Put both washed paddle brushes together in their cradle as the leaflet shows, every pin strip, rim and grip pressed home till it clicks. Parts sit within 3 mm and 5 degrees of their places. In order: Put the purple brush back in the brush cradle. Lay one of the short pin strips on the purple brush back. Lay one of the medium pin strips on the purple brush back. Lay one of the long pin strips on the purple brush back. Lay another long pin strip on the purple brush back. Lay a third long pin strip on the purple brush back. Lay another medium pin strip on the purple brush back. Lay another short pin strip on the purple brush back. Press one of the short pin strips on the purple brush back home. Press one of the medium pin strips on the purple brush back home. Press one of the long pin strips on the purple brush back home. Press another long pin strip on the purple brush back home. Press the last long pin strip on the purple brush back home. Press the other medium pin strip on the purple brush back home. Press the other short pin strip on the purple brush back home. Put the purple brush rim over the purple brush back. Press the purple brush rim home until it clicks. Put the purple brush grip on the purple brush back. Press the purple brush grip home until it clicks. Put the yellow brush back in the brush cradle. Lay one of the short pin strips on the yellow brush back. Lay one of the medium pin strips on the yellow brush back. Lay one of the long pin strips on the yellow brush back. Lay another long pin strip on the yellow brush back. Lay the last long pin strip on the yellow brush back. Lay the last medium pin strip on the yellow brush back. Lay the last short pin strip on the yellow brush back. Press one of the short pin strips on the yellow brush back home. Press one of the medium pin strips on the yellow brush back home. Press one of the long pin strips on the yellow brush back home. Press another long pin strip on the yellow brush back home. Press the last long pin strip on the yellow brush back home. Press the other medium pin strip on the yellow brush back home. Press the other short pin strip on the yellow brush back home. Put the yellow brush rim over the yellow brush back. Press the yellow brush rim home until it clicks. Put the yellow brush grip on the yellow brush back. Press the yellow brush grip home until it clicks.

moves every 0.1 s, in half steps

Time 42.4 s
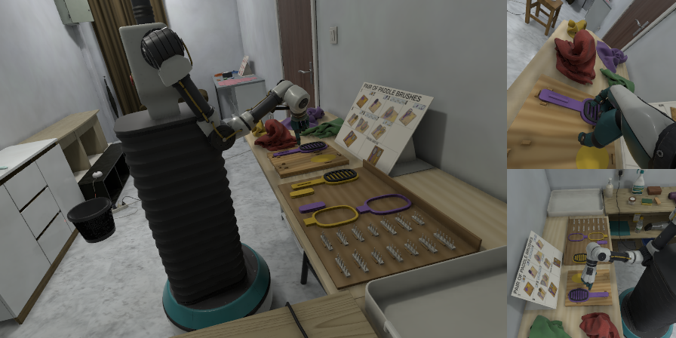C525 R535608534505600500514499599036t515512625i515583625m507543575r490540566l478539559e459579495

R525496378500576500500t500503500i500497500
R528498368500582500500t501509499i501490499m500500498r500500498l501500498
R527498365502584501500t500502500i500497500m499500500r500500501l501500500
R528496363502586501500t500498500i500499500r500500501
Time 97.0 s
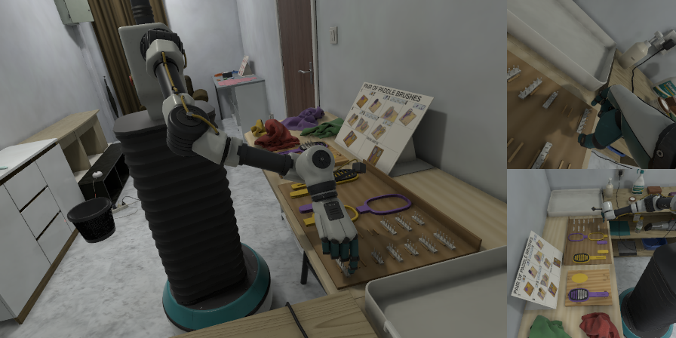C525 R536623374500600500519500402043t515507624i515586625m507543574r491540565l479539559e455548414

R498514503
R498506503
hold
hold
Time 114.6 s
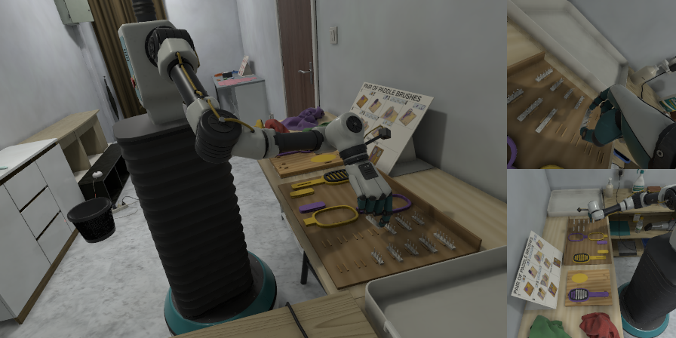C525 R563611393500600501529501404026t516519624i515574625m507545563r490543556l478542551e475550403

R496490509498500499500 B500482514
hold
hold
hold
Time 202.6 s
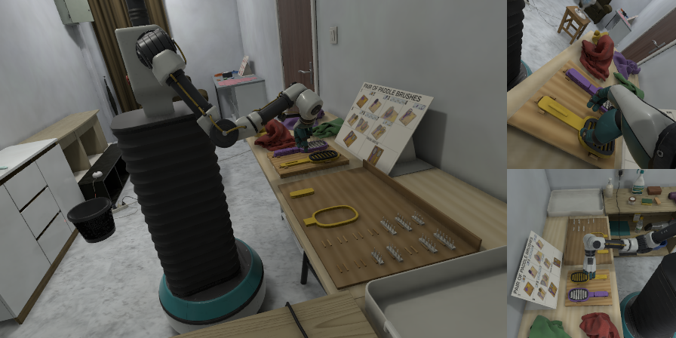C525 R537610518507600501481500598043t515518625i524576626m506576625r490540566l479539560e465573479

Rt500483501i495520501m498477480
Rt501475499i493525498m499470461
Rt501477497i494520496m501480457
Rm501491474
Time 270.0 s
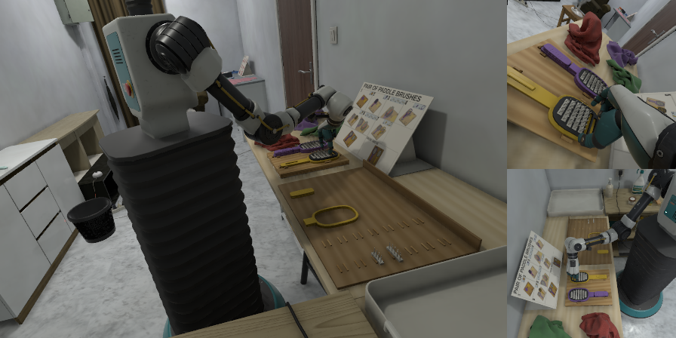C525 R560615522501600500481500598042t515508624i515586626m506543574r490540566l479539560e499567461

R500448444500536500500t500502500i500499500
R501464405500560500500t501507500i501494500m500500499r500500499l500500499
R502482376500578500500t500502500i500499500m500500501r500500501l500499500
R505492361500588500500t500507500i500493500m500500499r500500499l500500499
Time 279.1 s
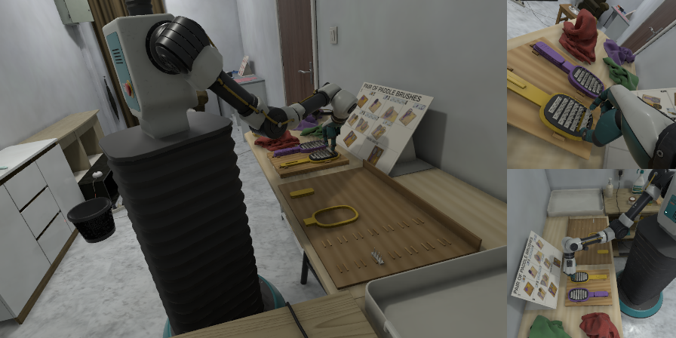C525 R565615524500600500482500598026t515518624i515574625m506545562r490543556l478542551e503563463

hold
hold
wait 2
R494496498
hold
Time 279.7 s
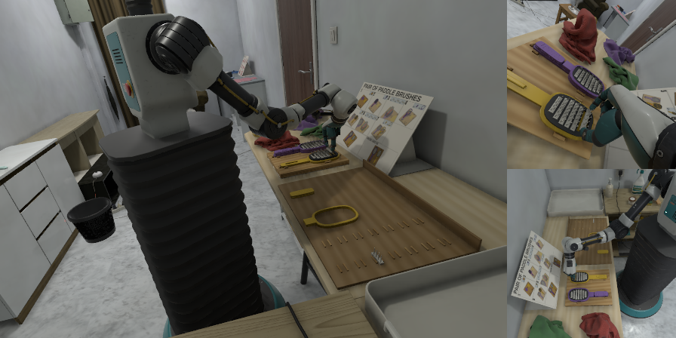C525 R564616523500600500482500598026t515518624i515574625m506545562r490543556l478542551e503563462

R496498499
hold
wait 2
R497500500
R497504500500498497500
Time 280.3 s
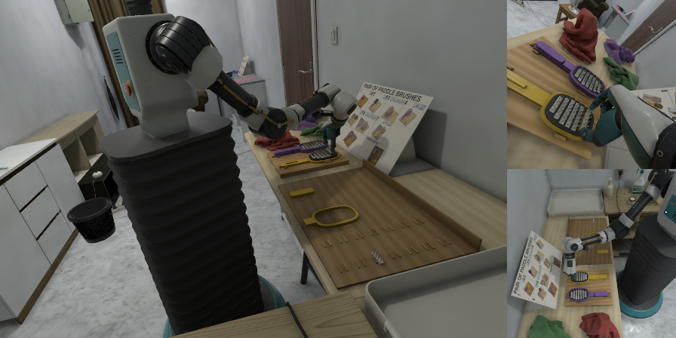C525 R564616523500600500482500598026t515518624i515574625m506545562r490543556l478542551e503563462

R497506500
R497504500
R497504500
R497502500
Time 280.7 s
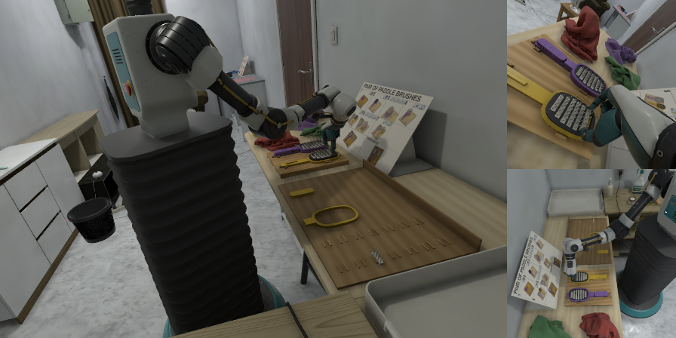C525 R564618523501600500481501598026t515518624i515574625m506545562r490543556l478542551e503563462

R497504500
R497506500
hold
hold
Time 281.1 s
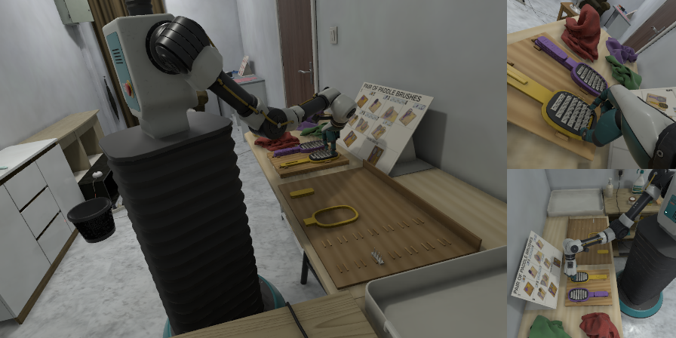C525 R564619523501600500482500598026t515518624i515574625m506545562r490543556l478542551e503563462

hold
R497498500t501507499i501493499
R497500500t499500500i500499500
Rt500498500i500502500
Rt500496500i500504500
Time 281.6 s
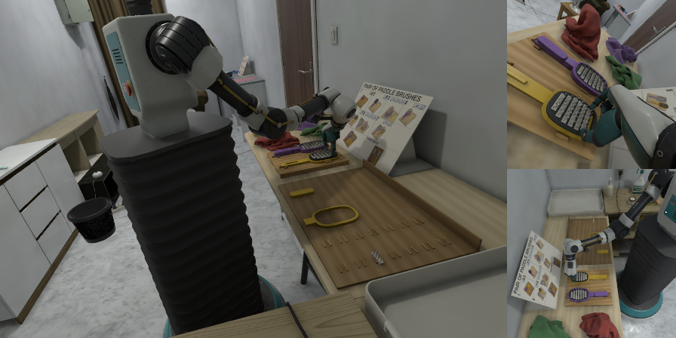C525 R564619523501600500482500598028t515517624i515575625m506545562r490543556l478542551e503563463

Rt500495500i500506500m500499503r500499502l500499501
Ri500505500m500499506r500497503l501497503
Rt500498500r500499505l501498505
R497488500m500500506r500499503l500499503
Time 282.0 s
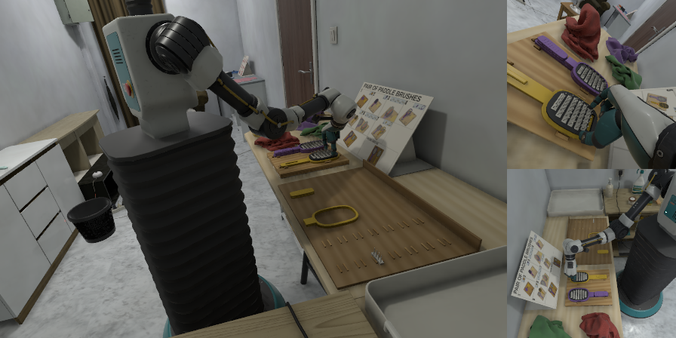C525 R564620523501600500482501598035t515512624i515581625m506544567r490541558l478539553e503563463

R497476500m500500506r500500502l500500502
R496460492500504500500m500499505r500501503l500501503
R496448478500512500500r500501504
R496448450500530500500t500503500i500498500r500499505l501500503
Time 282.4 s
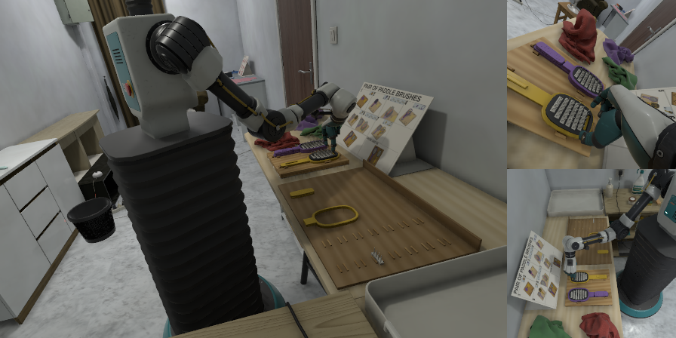C525 R564614522501600500484500599035t515512624i515581625m506544573r490542562l478539557e501566461

R495464418500550500500t501508500i501493500m500500499r500499502l501499501
R491480391499568502500t500502500i500498500m500500501r500499501l500499501
R490490375499576502500t500507500i500493500m500500499r500500499
R490496368500582500500t500501500i500498500m500500501r500500501l500500501
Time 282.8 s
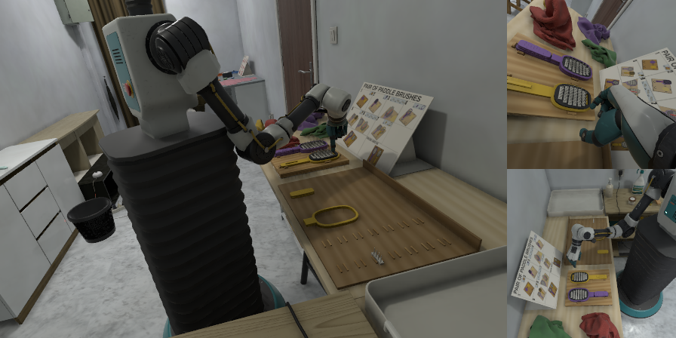C525 R563608501500600499528500596028t515517624i515576625m506543574r490541565l478539559e490577443

R491498367500584500500t500507499i501493499m500500499r500500499l501500499
R492498369500584500500t500498500i500502500m500500501r500500501l501500500
R493498368500582500500
R491500367500584500500l500500501
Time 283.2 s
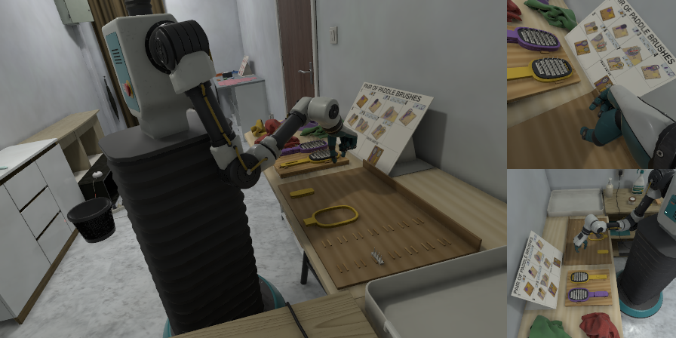C525 R562608477500600500572500569023t515520624i515573625m506543574r490541566l479539559e478582420

R491500367497584500500
R493498368497584500500
R493498368498584499500
R493498368498584499500
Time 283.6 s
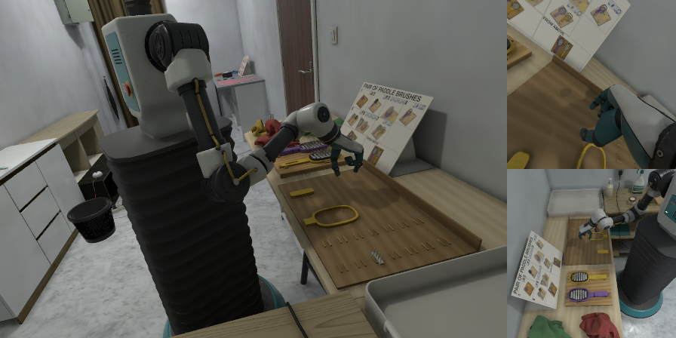C525 R561607446500600501600500510027t515517624i515576625m506543574r490541566l479539560e472579399

R494500366497584500500
R496498367497584500500
R494498366497584500500
R494498366497584500500
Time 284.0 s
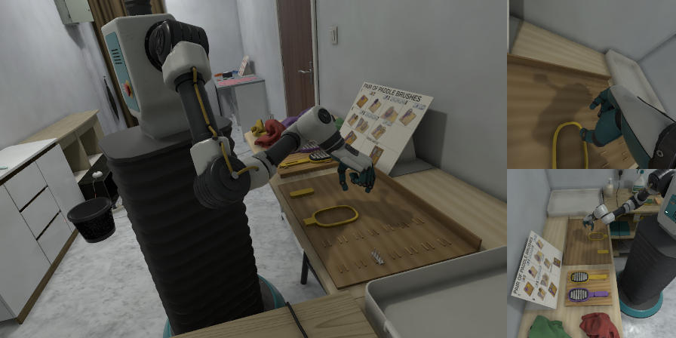C525 R559608419500600501588501452027t515517624i515576625m506543574r490541566l479539560e476567378

R494498373497580500500
R496498382497574500500
R498502403497560500500
R498504420499550502500
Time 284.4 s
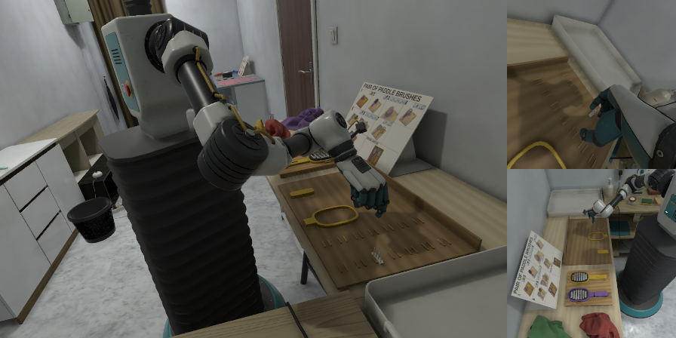C525 R559608395500600500554500416027t515517624i515576625m506543574r490541566l479539560e487543361

R498506430499546502500
R497514434497542500500
R497530434500542500500
R497540449500532500500
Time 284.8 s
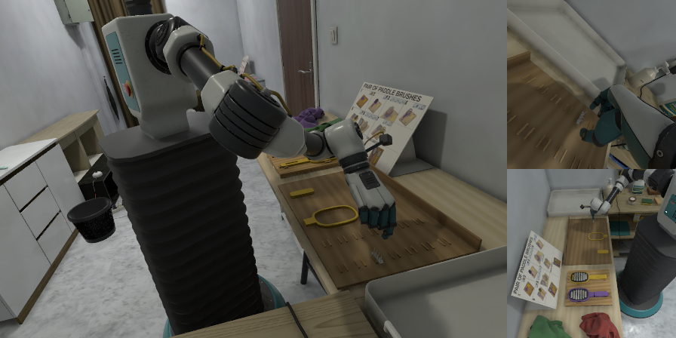C525 R558612381500600500526500403027t515517624i515576625m506543574r490541566l479539560e494531358

R497540473500518500500
R496534495
R499522502
R499510502
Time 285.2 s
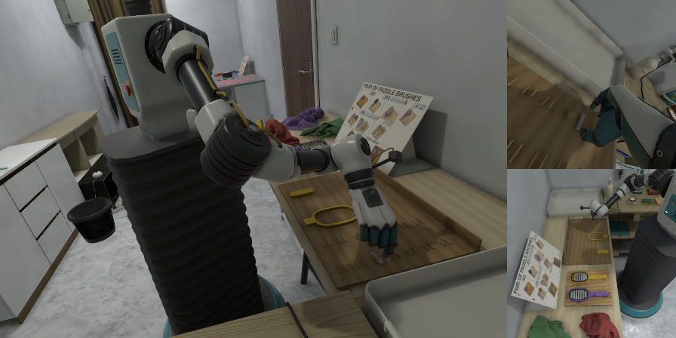C525 R558620378500600501518501402027t515517624i515576625m506543574r490541566l479539560e487546362

R499502502
hold
hold
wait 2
R500496503
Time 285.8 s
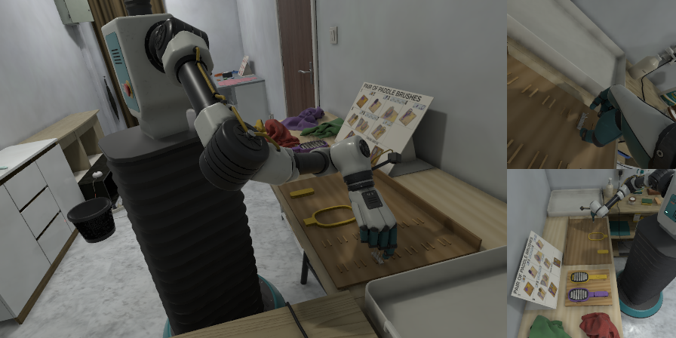C525 R558620378500600500518500402027t515517624i515576625m506543574r490541566l479539560e486547363

R502496504
hold
hold
R500498503
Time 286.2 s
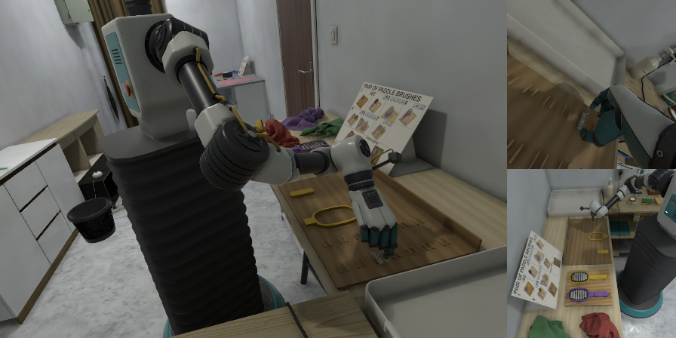C525 R558620378500600500518500402027t515517624i515576625m506543574r490541566l479539560e487547363

R500506503
R500514503
R499520502
R499520502498498499500
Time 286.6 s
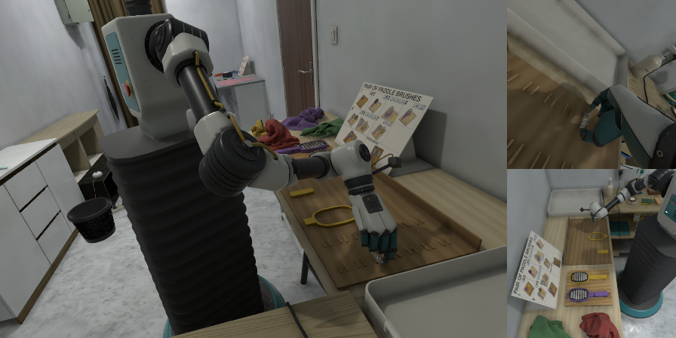C525 R558624378500600500518500402027t515517624i515576625m506543574r490541566l479539560e485551366

R499512502
hold
R500498503500500500500
hold
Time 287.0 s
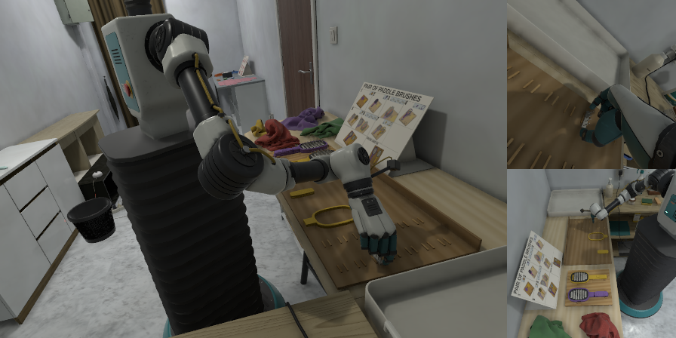C525 R558625378500600500519500402027t515517624i515576625m506543574r490541566l479539560e483554367

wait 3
R499498502
R497498500t500506500i500495500
hold
Ri500495500
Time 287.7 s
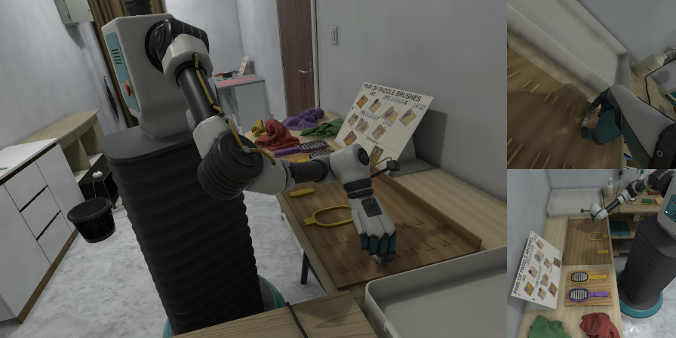C525 R558626378500600500519500402020t515522624i515572625m506543574r490541566l479539560e483554367

Rt500504500i500495500
Rt500504500i500495500
Rt499500500i499500500
Rt500504499i500495499m500500499r500500499l500500499
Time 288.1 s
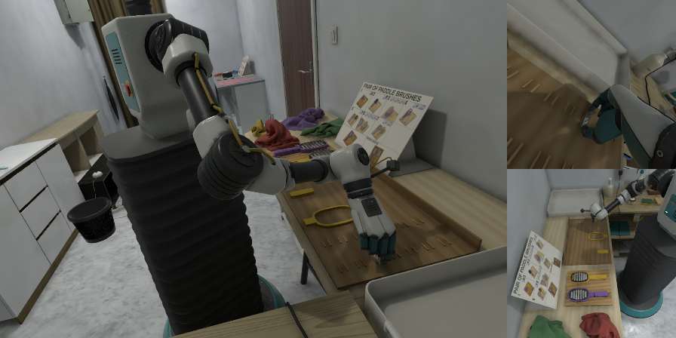C525 R558626378500600500519500402019t515523624i515570626m507543574r490541566l479539560e483554367

Rt501510498i502490498m500500497r500500497l500500498
Rt501514497i502486496l501500497
Rm500500497r500500497
Rt501515496i501486496m500500497r500500497l501501497
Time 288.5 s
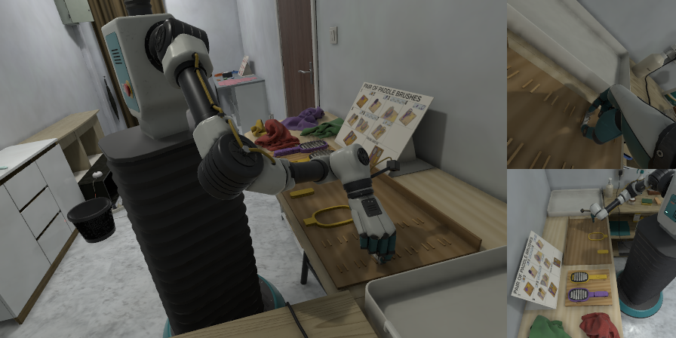C525 R558626378500600500519500402016t515524624i515568625m507543571r490541563l479539557e483554367

Rm500500497
Rm500500497r500500497l500500498
Rt501514497m500500497r500500497l500500498
R500488503
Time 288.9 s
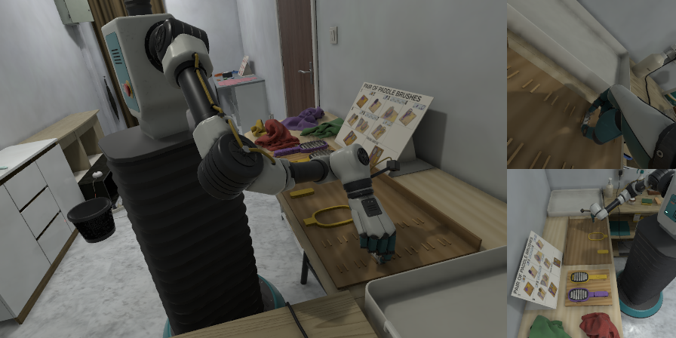C525 R558625378500600500519500402016t515524624i515568625m507543567r491540559l479539554e483554367

R500474503m500500497r500501497l500501498
R499456504499498502500
R501438508500494500500
R502432531500482500500m500501498r499501499l500501499
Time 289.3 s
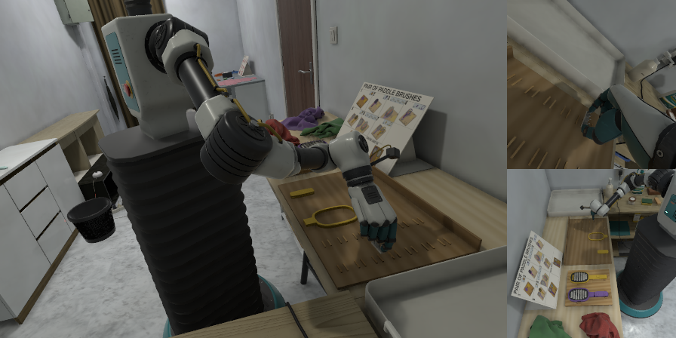C525 R558616379501600500522500402016t515524624i515568625m507543564r491541557l479540552e488543361

R503436568499460502500
R505452594500446503500
R508470599500442500500
R507486593500444500500
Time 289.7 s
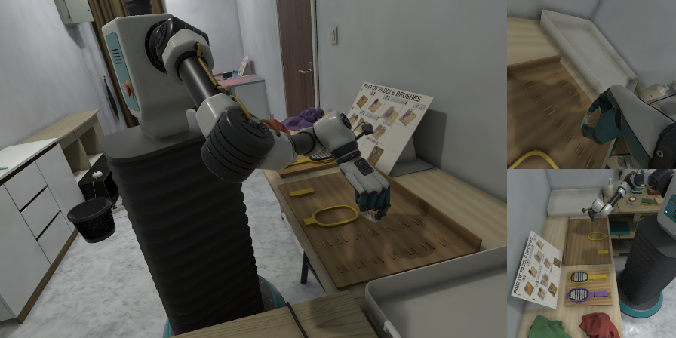C525 R559608394500600500551500414017t515524624i515568625m507544563r490542557l478541551e489542361

R507494601500440500500
R508498616500430500500
R510500632501420498500
R511500637501416498500
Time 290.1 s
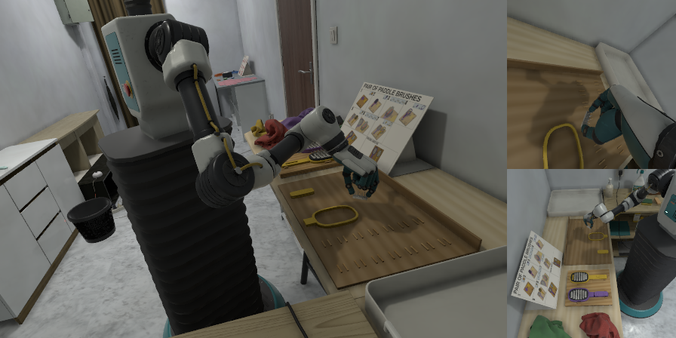C525 R561607417500600500586500448017t515524624i515568625m507544563r490542557l478541551e477566377

R511500637500416500500
R511500637500418500500
R511500637501416498500
R509498636501416498500
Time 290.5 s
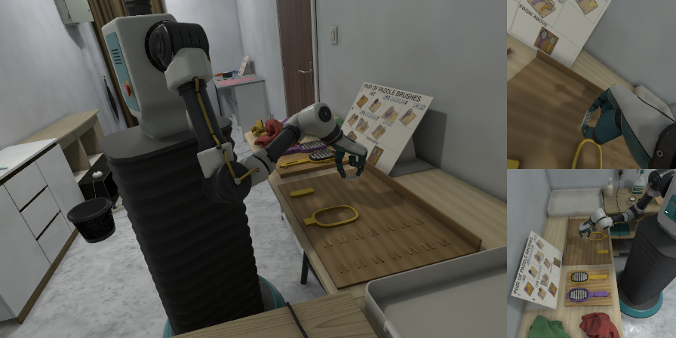C525 R563608448500600499599500512017t515524624i515568625m507544563r490542557l478541551e474579399

R510498635503416500500
R509500636502416501500
R510500635502418501500
R509498636502416501500
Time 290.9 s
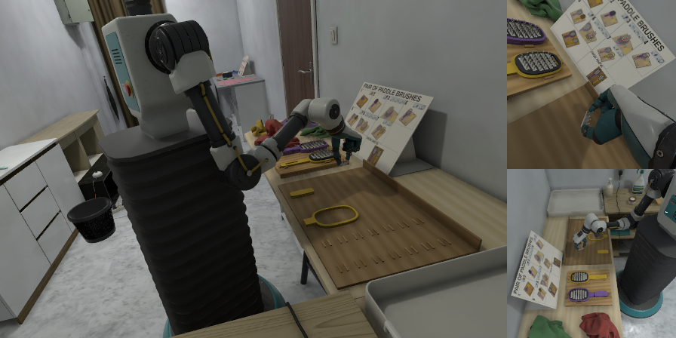C525 R565608476500600500576500565017t515524624i515568625m507544563r490542557l478541551e480582420

R509498636502416501500
R508498638502416501500
R507500635502418501500
R508502628502420501500
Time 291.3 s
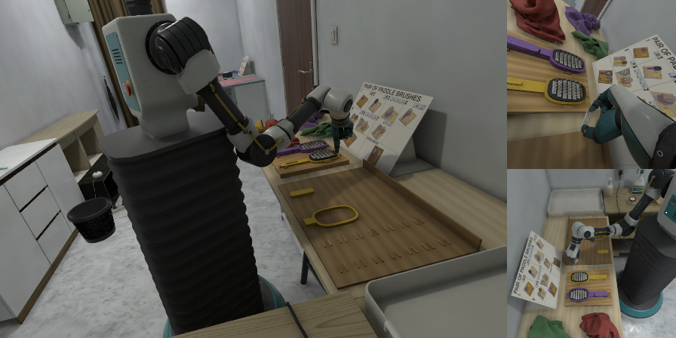C525 R567608500500600499533501594017t515524624i515568625m507544563r490542557l478541551e492577443

R506506617502426501500
R506510599502438501500
R501518574501454498500
R499524546501470498500
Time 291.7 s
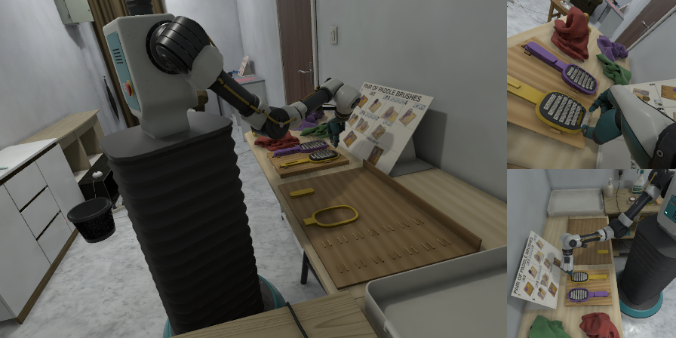C525 R568611523500600499486501599017t515524624i515568625m507544563r490542557l478541551e504563461

R497526522501484498500
R500518507
R497512500
hold
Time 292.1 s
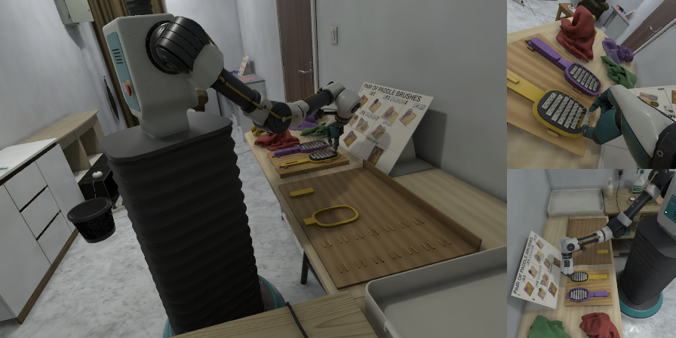C525 R568616524500600500482500598017t515524624i515568625m507544563r490542557l478541551e507560464

R497500500500500500500
hold
hold
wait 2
R496496499
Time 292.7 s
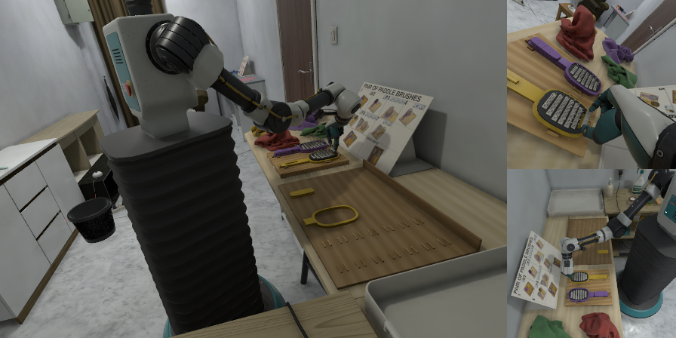C525 R568616524500600500482500598017t515524624i515568625m507544563r490542557l478541551e507560464

R494496498
Rt500515496m500501500r500501499l500501499
hold
hold
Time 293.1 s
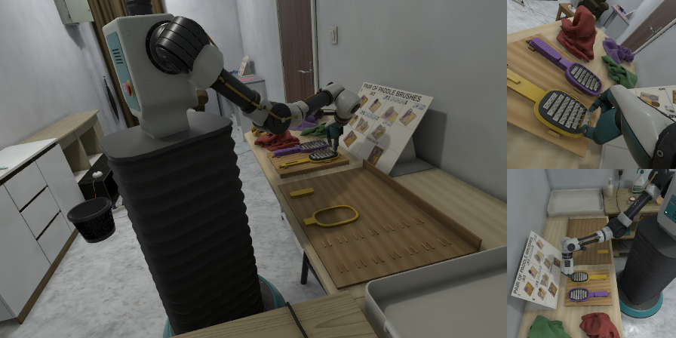C525 R568616524500600500482500598017t514524624i515568625m507545563r490543556l478542551e506560463

R497500500500498500500
R496504499499496502500
R496506499
R497504500
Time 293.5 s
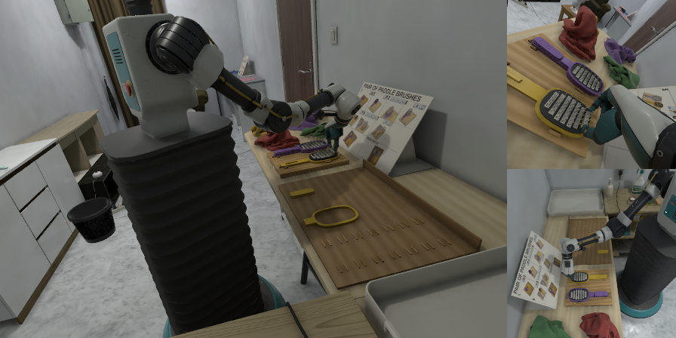C525 R568617524499600499480500598017t514525624i515568625m507545563r490543556l478542551e507559464

R498504499
R498502499
R497504500
R497506500
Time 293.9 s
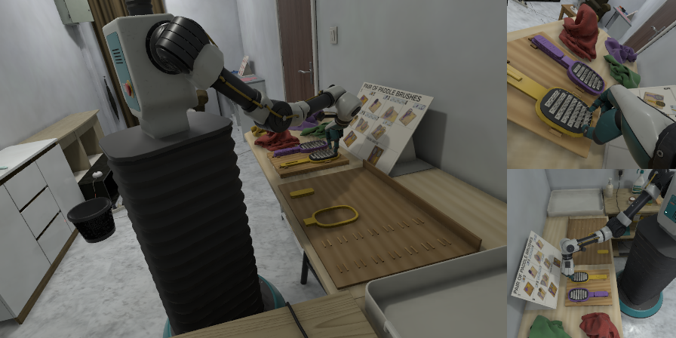C525 R568618524499600499480500598017t514525624i515568625m507545563r490543556l478542551e507559464

hold
hold
hold
R497498500t501511498i502490498
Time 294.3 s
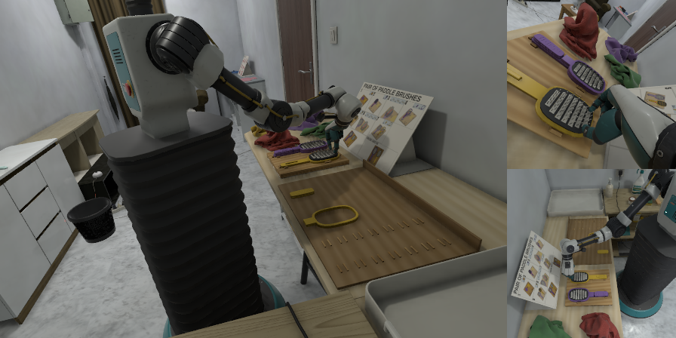C525 R568619524499600499480500598017t514525624i515568625m507545563r490543556l478542551e507559464

R497500500t501504499i501496499
Rt500499500i500501500
Rt500497500i500503500
Rt500495500i500505500
hold
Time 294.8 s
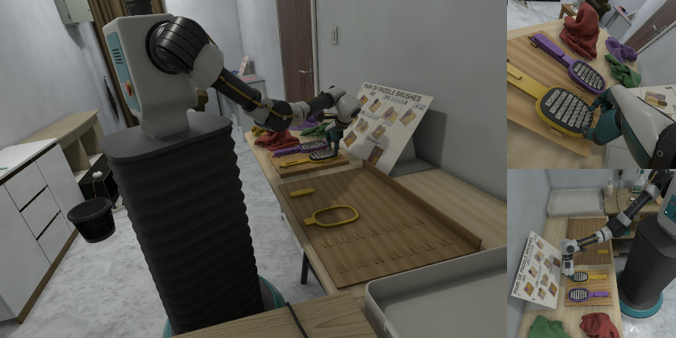C525 R568620524499600499480500598021t514522624i515571625m507545563r490543556l478542551e507559464

Rm500499503r500499502l500499501
R497488500m500499506r500497503l501497503
R496474499i500501500r500498506l500499504
R493468500t500512500i500489500m499499508r500499509l501498508
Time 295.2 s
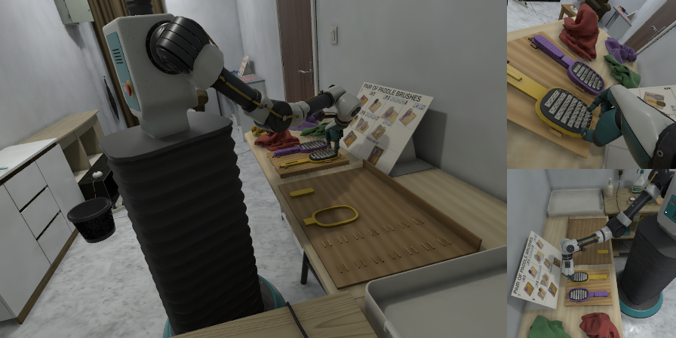C525 R568618524499600499480501598025t514519624i515574625m507544567r490541558l478540553e507559464

R487470498r500500507
R476478495t501511500i501489500
R463484493501500498500t501501500i501498500
R451492493t501509497i501490497m500500499r500500498l500501499
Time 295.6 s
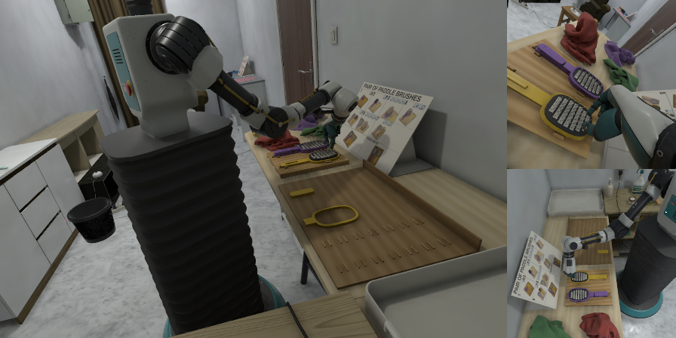C525 R564613523500600500480500598008t515530624i516563625m506543574r490540566l479539560e502564462

R450494491t500502500i500496500m500500501r500499500l500501500
R450496491i500498501r500500501
R451498493500502500500t500499502i500501502r500500501l500500501
R451502493t500501500i500498499
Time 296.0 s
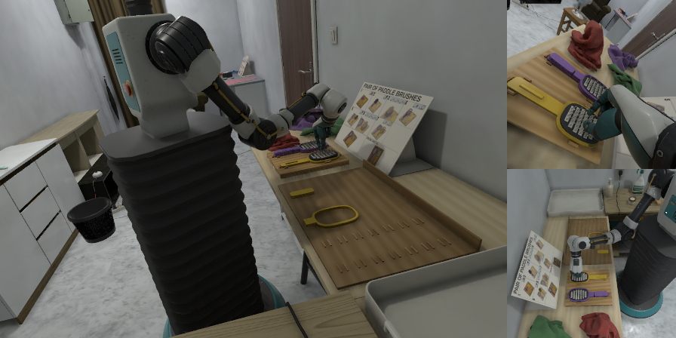C525 R554613521500600500481500598004t515533624i516560626m506543574r490540566l478540560e493571460

R456502493t501512496i502486495m500500498r500501498l500500498
R466502493t500501500i499500500m500501500r500501500l501499500
R478504497i499504502r500500501
R488506499t500495502i499508502m500500501
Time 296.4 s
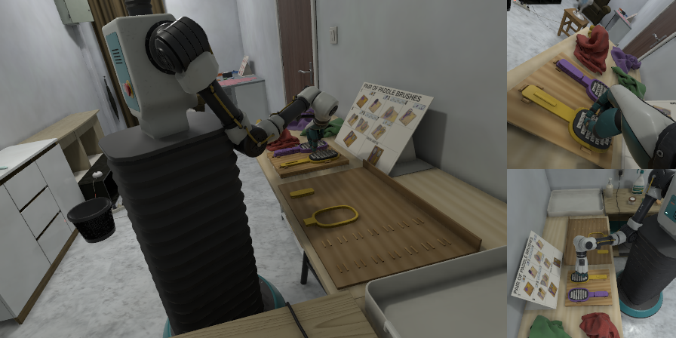C525 R547614520500600500481500598000t515538623i516554624m506544574r490541565l479539559e486574459

R494508501t500497501
R497512500
R498516499
R498520499
